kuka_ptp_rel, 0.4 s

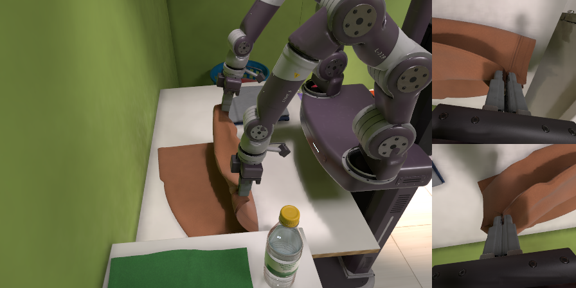R joints -9 0 24 118 -5 25 13, 399 -145 226, 23 0 -97, 0 100 0, 4. L joints -3 5 31 118 -2 18 5, 377 173 161, 14 0 -99, 0 100 0, 9. Torso joints 703. Base. Camera 448 699 776, -1 -76 -65, -100 5 -5

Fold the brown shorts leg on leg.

R: PTP_REL {A1 1.13, A2 8.06, A3 0.04, A4 -7.08, A5 1.61, A6 0.69, A7 -2.95}
R: GRIP(0.0)
L: PTP_REL {A1 0.21, A2 6.71, A3 -0.93, A4 -6.59, A5 0.37, A6 3.47, A7 0.54}
L: GRIP(6.8)
